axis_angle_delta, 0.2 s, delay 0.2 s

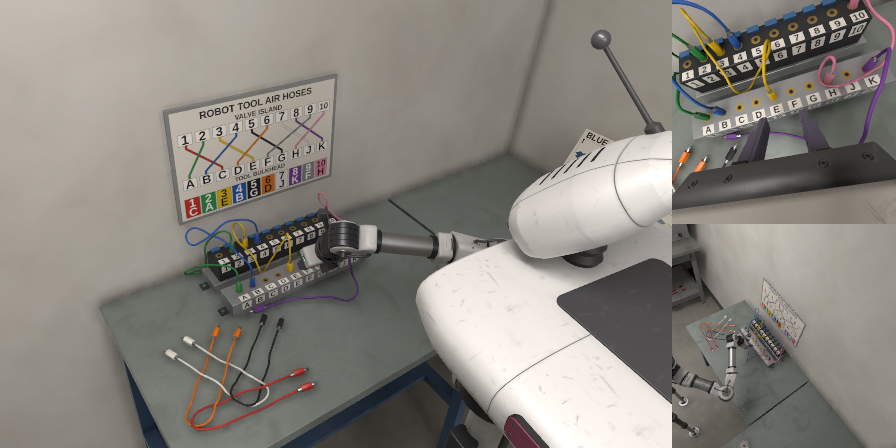R 794 60 120, 62 3 -78, 5 -100 0, 42. Base. Camera -142 542 1025, 69 -41 -60, -47 -88 6

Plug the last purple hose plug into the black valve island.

position: -1.6 10.4 -2.9; rotation: -0.06 0.56 -0.83 3.1
base: 0.0 0.0 0.0
